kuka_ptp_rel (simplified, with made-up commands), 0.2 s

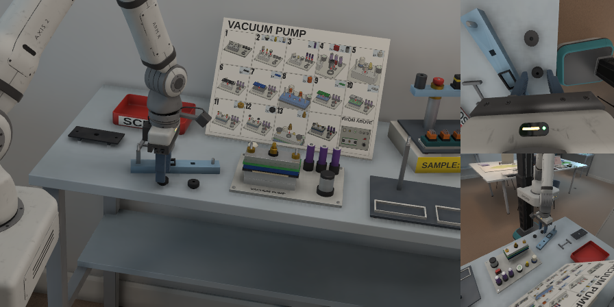R joints 39 35 120 0 24 -124, 411 -284 31, 1 0 -100, -100 8 -1, 40. Torso joints 480. Base. Camera -1063 -479 863, 89 3 -46, 7 -99 7

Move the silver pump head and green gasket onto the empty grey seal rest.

PTP_REL {A1 -0.01, A2 -5.30, A3 -0.27, A4 0.00, A5 5.57, A6 0.01}
